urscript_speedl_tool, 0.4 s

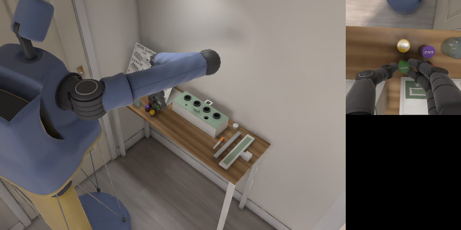R -95 1386 1420, 0 100 1, -72 -1 70, 22, tips 0 -24 176, 15 20 178, -15 20 178. Base. Camera 1441, 0 72 69, 100 0 0

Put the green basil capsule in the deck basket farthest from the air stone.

speedl(in_tool([-0.052, -0.035, -0.158, 0.00, 0.00, 0.00]), a=5)
rq_move(245)
set_thumb([0.000, 0.003, -0.001])
set_index([0.000, -0.004, -0.001])
set_middle([0.000, -0.007, -0.001])
set_base([0.000, 0.000, 0.000])
